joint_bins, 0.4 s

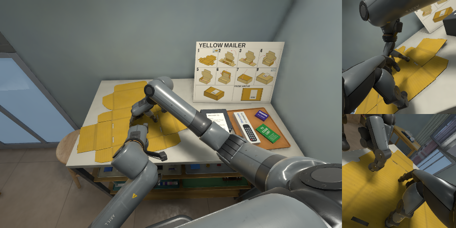R joints 33 16 -27 85 58 -79 -46, 576 -18 14, 1 2 -100, 11 99 2, 72, tips 17 -15 121, 29 104 124, 6 44 75, -13 41 67. L joints 2 17 -54 122 -25 -75 49, 447 -9 56, 23 -5 -97, -96 16 -23, 39, tips 17 -9 116, 27 -84 117, 6 -44 75, -13 -40 67. Torso joints 691. Base. Head -17 50. Camera 121 -23 591, 62 -19 -77, -29 -96 0

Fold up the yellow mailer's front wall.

128 128 128 127 128 128 127 152 128 127 127 128 128 128 128 128 128 128 128 128 127 125 126 109 125 140 136 103 128 128 128 128 128 128 128 128 128 128 128 128 128 128 128 128 128 128
